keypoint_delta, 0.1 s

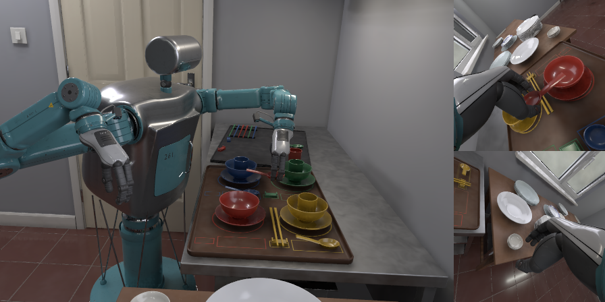R -228 351 694, 0 100 0, 70 0 -72, 48, tips 15 15 124, 21 78 126, 4 78 125. L 159 426 993, -7 100 0, 2 0 100, 29, tips 15 -25 124, 21 -68 125, 4 -70 125. Base. Camera 553, 1 34 94, 100 -3 0

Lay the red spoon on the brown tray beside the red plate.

R500500500497500503503500497t500500500m500500500 L480501451497500484499500514t501491498i499506498m500502499
